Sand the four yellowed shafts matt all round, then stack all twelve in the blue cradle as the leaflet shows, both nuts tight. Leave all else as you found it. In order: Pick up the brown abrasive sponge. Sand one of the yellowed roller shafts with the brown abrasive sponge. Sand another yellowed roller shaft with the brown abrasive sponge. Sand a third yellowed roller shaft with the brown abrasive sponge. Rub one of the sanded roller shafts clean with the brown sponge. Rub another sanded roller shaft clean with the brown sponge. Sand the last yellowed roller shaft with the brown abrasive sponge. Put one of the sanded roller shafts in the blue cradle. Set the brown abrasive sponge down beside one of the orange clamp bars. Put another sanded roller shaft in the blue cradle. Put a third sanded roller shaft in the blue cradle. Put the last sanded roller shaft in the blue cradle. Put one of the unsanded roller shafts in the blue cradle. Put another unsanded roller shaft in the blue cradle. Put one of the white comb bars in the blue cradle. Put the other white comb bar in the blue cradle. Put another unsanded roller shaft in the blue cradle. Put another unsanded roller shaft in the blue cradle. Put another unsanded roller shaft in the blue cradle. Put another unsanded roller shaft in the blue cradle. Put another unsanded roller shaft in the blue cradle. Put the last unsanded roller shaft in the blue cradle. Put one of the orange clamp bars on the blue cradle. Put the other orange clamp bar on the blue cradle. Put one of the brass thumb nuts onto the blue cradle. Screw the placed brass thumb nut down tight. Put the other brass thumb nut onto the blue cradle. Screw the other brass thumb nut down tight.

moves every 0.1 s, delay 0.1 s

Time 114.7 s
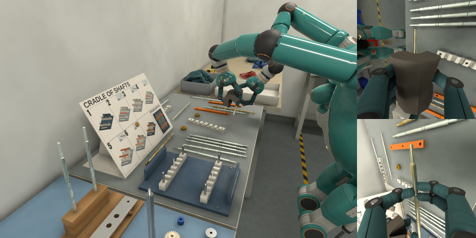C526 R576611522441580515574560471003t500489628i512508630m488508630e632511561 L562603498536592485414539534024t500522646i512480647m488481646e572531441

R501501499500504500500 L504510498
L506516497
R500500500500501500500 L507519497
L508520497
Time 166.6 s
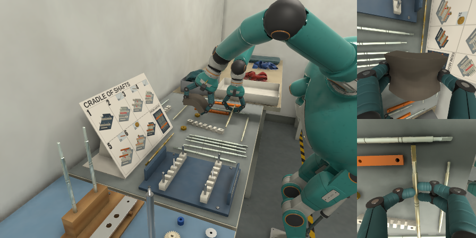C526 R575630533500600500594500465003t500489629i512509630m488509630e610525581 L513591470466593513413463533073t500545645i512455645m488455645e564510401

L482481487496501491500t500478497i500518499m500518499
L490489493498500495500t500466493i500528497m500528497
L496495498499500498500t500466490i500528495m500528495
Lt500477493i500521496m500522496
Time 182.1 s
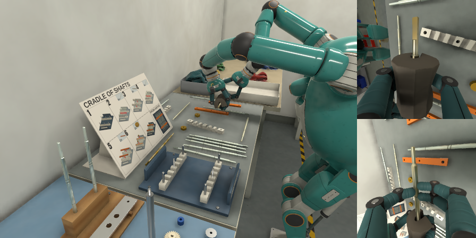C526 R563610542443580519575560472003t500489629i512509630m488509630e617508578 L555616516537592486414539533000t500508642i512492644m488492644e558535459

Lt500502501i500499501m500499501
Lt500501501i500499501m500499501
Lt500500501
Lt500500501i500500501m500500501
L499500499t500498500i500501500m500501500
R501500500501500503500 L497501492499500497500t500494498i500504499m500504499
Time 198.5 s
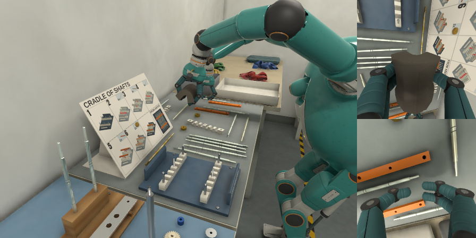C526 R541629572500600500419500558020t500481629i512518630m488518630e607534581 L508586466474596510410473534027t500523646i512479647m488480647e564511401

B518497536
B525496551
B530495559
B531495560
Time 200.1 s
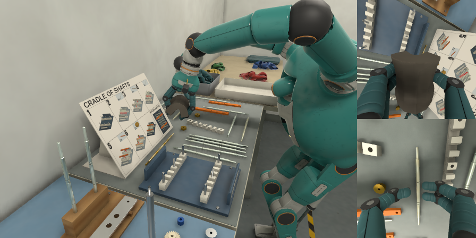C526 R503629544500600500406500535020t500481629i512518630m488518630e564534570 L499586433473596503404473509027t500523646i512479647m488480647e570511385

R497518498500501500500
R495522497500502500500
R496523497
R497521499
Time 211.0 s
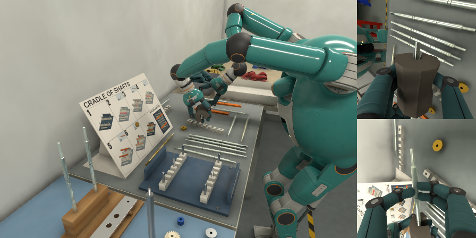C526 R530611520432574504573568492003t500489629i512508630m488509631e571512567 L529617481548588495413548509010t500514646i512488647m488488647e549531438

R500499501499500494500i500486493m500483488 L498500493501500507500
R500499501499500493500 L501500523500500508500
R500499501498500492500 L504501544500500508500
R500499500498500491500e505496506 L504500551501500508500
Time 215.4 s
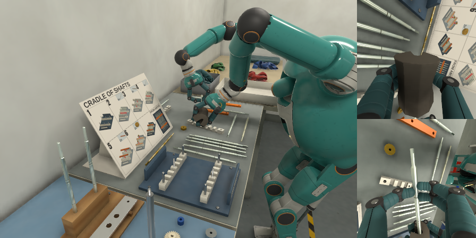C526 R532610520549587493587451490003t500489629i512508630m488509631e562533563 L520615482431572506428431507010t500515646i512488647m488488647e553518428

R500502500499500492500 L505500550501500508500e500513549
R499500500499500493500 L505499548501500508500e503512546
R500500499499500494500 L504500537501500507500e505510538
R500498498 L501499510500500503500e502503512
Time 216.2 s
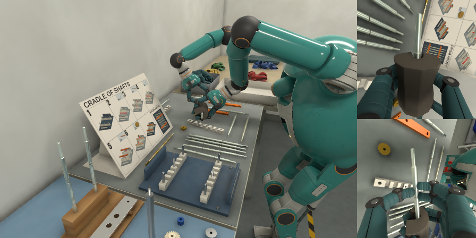C526 R532611519555583492583444491003t500489629i512508630m488509631e561537560 L521615489426567507433426506010t500515646i512488647m488488647e552521436

R499498501500501505500 L495500450500500496500e501491449
R500500500500500504500 L496501450500500495500e502501441
R500500500500500504500 L496501453499500496500
R500499500500500504500 L496500460499500496500e508506448
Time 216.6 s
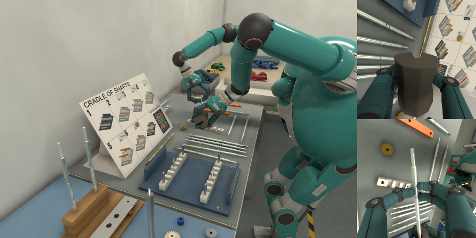C526 R532611520550586493586450491003t500489629i512508630m488509630e562534563 L519616467431572506428431507010t500515646i512488647m488488647e553519412

R500498500500500504500 L498499469500500496500e510508453
L499501482e506508471
hold
R501502501500500500500 L500502500
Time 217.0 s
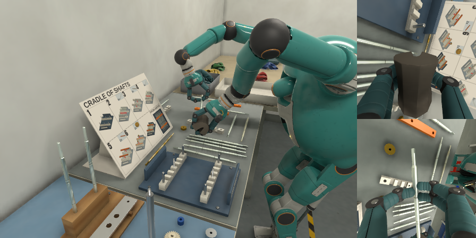C526 R532611519547588493588453491003t500489629i512508631m488509630e562533564 L519616459434575506426433507009t500514646i512488647m488488647e556522400

hold
hold
R500500499
L500500500
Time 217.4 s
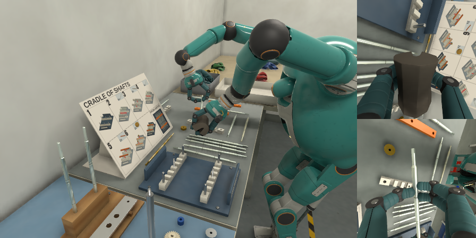C526 R532610520546588493588453491003t500489629i512508631m488509630e563532564 L518615459433574506426433507009t500514646i512488647m488488647e556522400

hold
R499501504500501501500e501497500 L498497498500500499500t500499500i500500499m500499500
R496504511501501503500 L494492493500500497500t500510500i500490500m500489500
R491508523502503506500 L487483485499500493500t500520500i500479500m500478500e515485479
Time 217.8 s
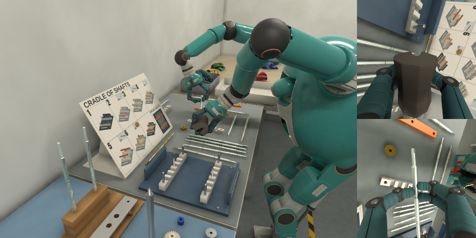C526 R531611522544589494589455489003t500489629i512508631m488509630e563531565 L517613457435575506425434507014t500517646i512485647m488485647e558520398

R487515537503505509500 L481475475498500487500t500522499i500477499m500477499
R483516547504506512500 L475465470498500485500t500518499i500480499m500480499e527475473
R483519551504506513500 L473462469498500484500t500511498i500487498m500487498e523486474
R482519552504506514500 L472463468498500483500t500506499i500492499m500492499e515497480
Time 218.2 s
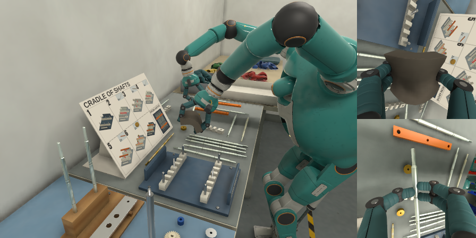C526 R525618537532595495593468481003t500489629i512508630m488509630e566531572 L509603447449586504415449508062t500541646i512461647m488462647e565513389

R481519553504507515500 L473463468499501483500i500497499m500497499e509498489
R482520553504507514500 L478470474499501485500t500487500i500511500m500511500
R483518552503507514500e512504522 L485478483499501490500t500472496i500522498m500522498
R485515544502506512500e509504516 L492488491499501494500t500461490i500531495m500531495
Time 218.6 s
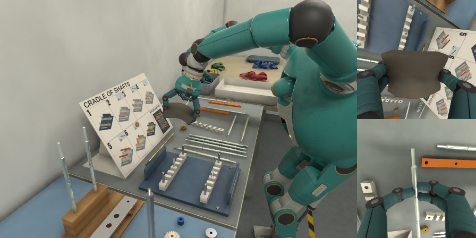C526 R516627560511599498595489470003t500489629i512508630m488509630e571533584 L499588434469595503405469509066t500542645i512459646m488459646e570512384

R489511530502504508500 L497495496t500468490i500527494m500527494
R495507516501502505500 Lt500481494i500519496m500519496
R497501506 Lt500495501i500509500m500509500
Lt500504505i500501503m500501503
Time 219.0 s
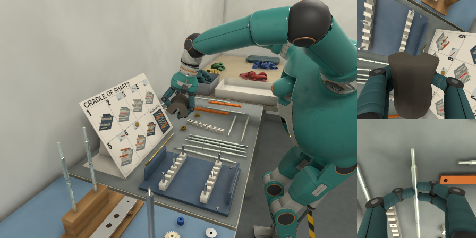C526 R512631571500600500594500465003t500489629i512508630m488509630e574534589 L498586433473596503404473510006t500510638i512486642m488487642e569512385

Lt500506505m500498503
Li500499502m500498502
Lt500502502i500500501m500499501
Lt500501501i500500501m500499501
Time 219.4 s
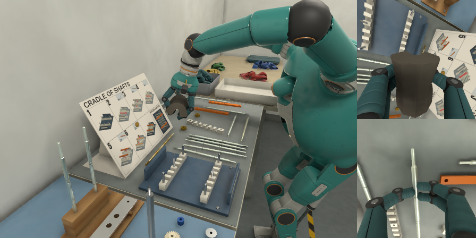C526 R511631571500600500594500465003t500489629i512508630m488509630e574534589 L498586433473596503404472510018t500518644i512483645m488483645e569512385

Lt500501501i500500501
hold
R500502501 Li500501500m500500501
R501507502 Lt500499500i500501500
R501512503 Lt500499500
R500517503
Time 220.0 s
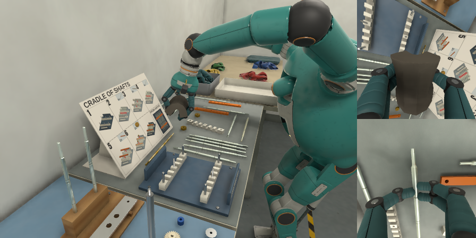C526 R512633572500600500594500465003t500489629i512508630m488509630e574536589 L498586433473596503404472510024t500521645i512481647m488480647e569511385

R500517503
R501514502
R500509501
R500506500
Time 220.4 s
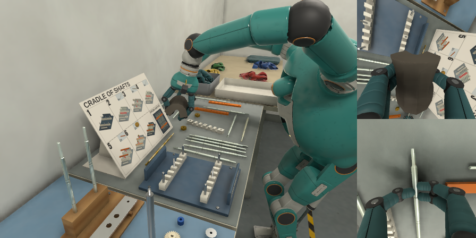C526 R512640573500600500594500465003t500489629i512508630m488509630e573541589 L498586433473596503404472510025t500522646i512480647m488480647e569511385

R500503500 Li500501500
hold
hold
hold
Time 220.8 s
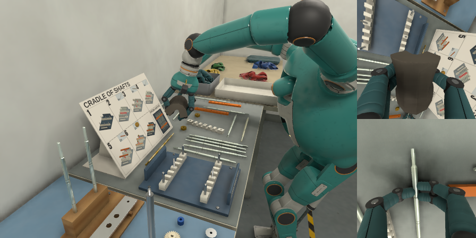C526 R512641573500600500594500465003t500489629i512508631m488509630e573541589 L498586433473596503404472510025t500522646i512480647m488480647e569511385

R501500500500500500500t500510494i500492496m500490494
Rt500501500i500499500m500499500
Rt500499500i500501500m500501500
Rt500497500i500503500m500503500
Rt500496499i500504499m500504499
Rt500493500i500508500m500508500
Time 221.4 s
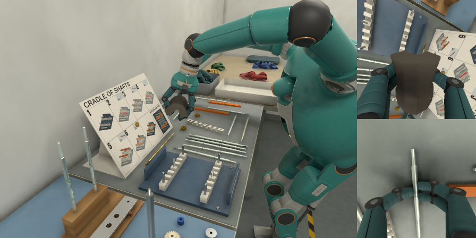C526 R512641573500600500594500465008t500486630i512510631m488511630e573541589 L498586433473596503404472510025t500522646i512480647m488480647e569511385

Rt500496500
hold
hold
hold
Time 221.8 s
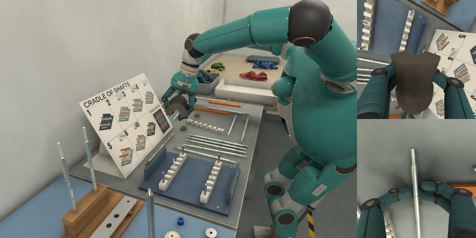C526 R512641573500600500594500465018t500482630i512517631m488517631e573541589 L498586433473596503404472510025t500522646i512480647m488480647e569512385

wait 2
R500494500t500499500i500501500m500501500e499493498
R501488498
R506482492500499500500
R513480483500497500500
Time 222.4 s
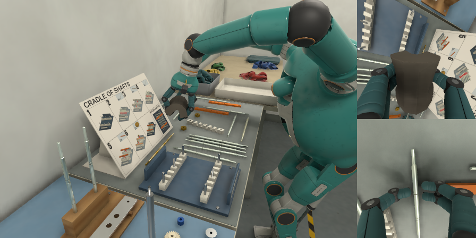C526 R512639572500600500594500465019t500481630i512518631m488518631e573539589 L498587433473596503404473510025t500522646i512480647m488480647e569512385

R525484468500494500500
R536490455500492499500e507482503 L500500499
R540493449500491499500
R541493447499491500500
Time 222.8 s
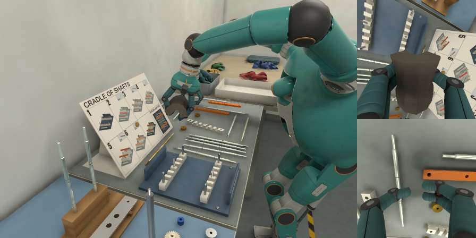C526 R523632560500600500596500472020t500481630i512518631m488518631e576530590 L498586433473596503404472510025t500522646i512480647m488480647e569512385

R541493448499492500500
R538494452499492499500e495485485
R529495464500494499500e494489485
R518497477500496499500e495493488
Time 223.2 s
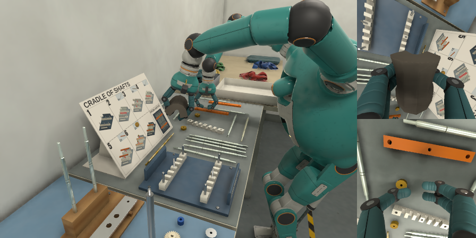C526 R540629538499600500599501485020t500481630i512518631m488518631e575523586 L498586432473596503404472510025t500522646i512480647m488480647e569512384

R509499489
hold
hold
hold
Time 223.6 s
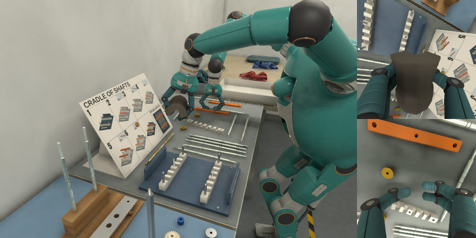C526 R546628533500600500599500488020t500481630i512518631m488518631e574521583 L498586432473596503404472510025t500522646i512480647m488480647e569512384

B499501499
B495504495
B488510487
B480518478
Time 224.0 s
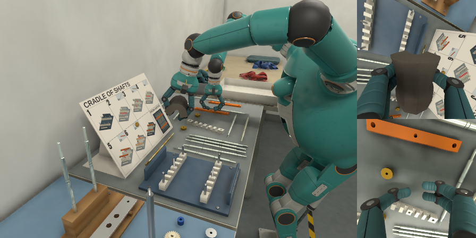C526 R547628533500600500599500487020t500481630i512518631m488518631e578521582 L498587433473596503404473511025t500522646i512480647m488480647e570512384

B472525470
B467530465
B464533461
B462534459
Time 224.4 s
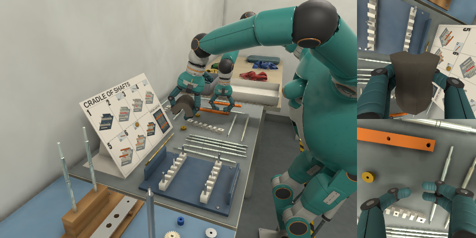C526 R563628529500600500598500478020t500481630i512518631m488518631e600521575 L506586435473596506406473520025t500522646i512480647m488480647e572512379

B463533459
B466531462
B470527467
B476522474
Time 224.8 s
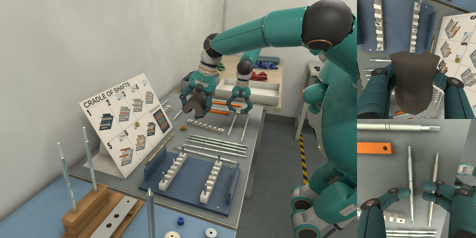C526 R581628524500600500595500468020t500481630i512518631m488518631e620521567 L514586436474596508409472529025t500522646i512480647m488480647e573512374

B484515482
B493507491
hold
hold
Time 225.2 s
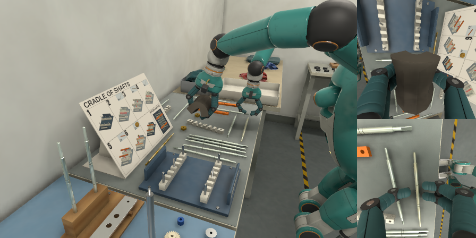C526 R591628520500600500593500462020t500481630i512518631m488518631e631521561 L518586436474596510410472535025t500522646i512480647m488480647e574512371

hold
hold
hold
hold
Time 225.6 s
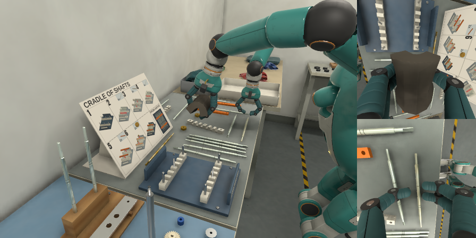C526 R590628520500600500593500462020t500481630i512518631m488518631e631521561 L518586437474596510410472535025t500522646i512480647m488480647e574512371

hold
R500504500
R501509498500499500500
R501518497
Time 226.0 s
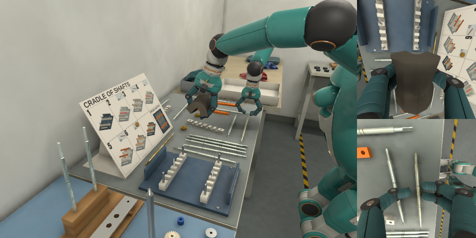C526 R590629520500600500593500462020t500481630i512518631m488518631e630522561 L518586436474596510410472535025t500522646i512480647m488480647e574512371

R501524497500499500500
R501524498500499500500
R500521499
R500516499500499500500e493509496
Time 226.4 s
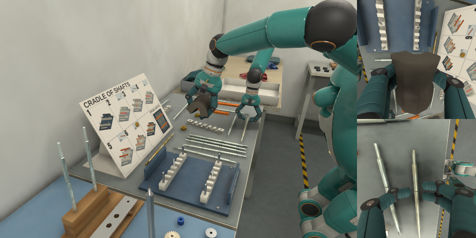C526 R591638519500600500593500464020t500481630i512518631m488518631e626529560 L518586436474596510410472535025t500522646i512480647m488480647e574512371

R500510499e495504496
R500504500
hold
hold
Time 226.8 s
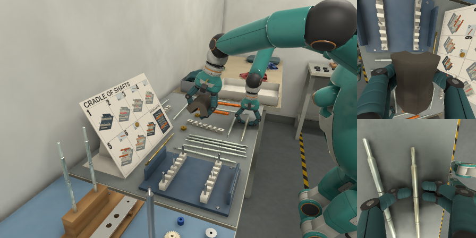C526 R591642519500600500594500465020t500481630i512518630m488518630e625530559 L518586436474596510410472535025t500522646i512480647m488480647e574512371

Rt500505500i500496500m500496500
Ri500495500m500495500
Rt500505500
Rt500504500i500495500m500495500
Ri500495500m500495500
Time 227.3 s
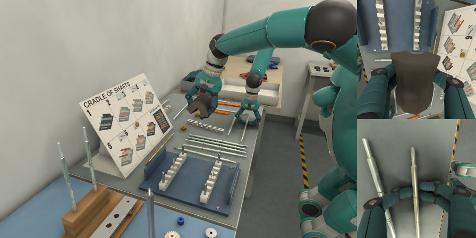C526 R591642519500600500594500465011t500486629i512513630m488514630e625530559 L518586436474596510410472535025t500522646i512480647m488480647e574512371

Rt500503500i500495500
Rt500497500i500500501m500495500
Rt500505496i500496497m500496497
Rt500513491i500490494m500491494
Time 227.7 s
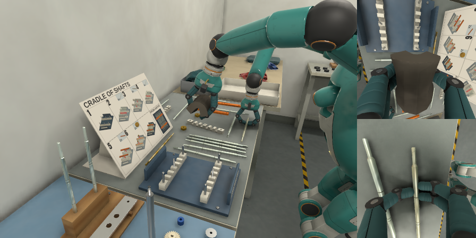C526 R591642519500600500594500465007t500486630i512510631m488510631e625530559 L518586436474596510410472535025t500522646i512480647m488480647e574512371

Rt500519486i500486491m500487491
Rt500517488
Rt500517489i500486492m500486492
hold
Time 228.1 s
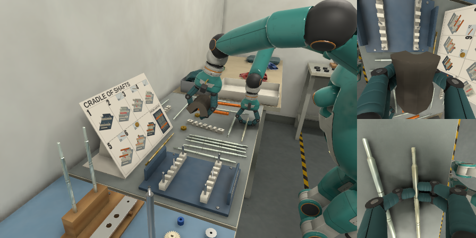C526 R591642519500600500593500465003t500489628i512509629m488509629e625530559 L518586436474596510410472535025t500522646i512480647m488480647e574512371

Ri500485492
Rt500517488
L501500501
R500498500 L506502506499500497500
R500495500 L513504512497500492500
R500487500 L524507523494500486500
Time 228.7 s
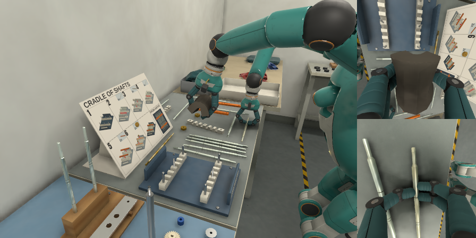C526 R591641519501600500594500465003t500489629i512509630m488509630e625529559 L520587439480598508409478535025t500522646i512480647m488480647e573512374

R499478500500500501500 L535511533492500481500
R498469500500500502500 L541513539491500478500
R496465498501500505500e512474500 L543514540491500476500
R487462494504500515500e511470495 L542513539491500476500
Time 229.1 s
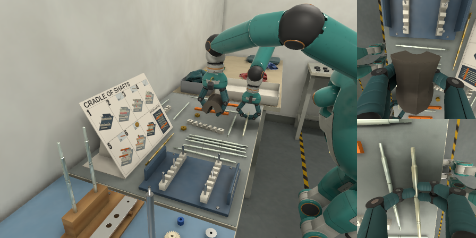C526 R590629519496600501593504465003t500489629i512509630m488509630e630521560 L538592455511599496407512536025t500522646i512480647m488480647e567516394

R479463490507499524500 L539513536491499478500
R474466488508498529500i500485491m500485490 L530510529494499484500
R473471487508498531500 L521508523496500490500
R477477488507499526500 L515507526498500495500
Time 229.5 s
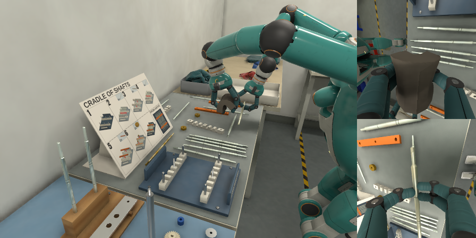C526 R580616515463592510587539469003t500489629i512509630m488509630e632513557 L551597466534593487413536533025t500522646i512480647m488480647e566523409

R484484491505500519500 L515509534
R491492496502500510500 L514509538e508509534
R497497499 L514509537
R500499500500500501500 L511507528
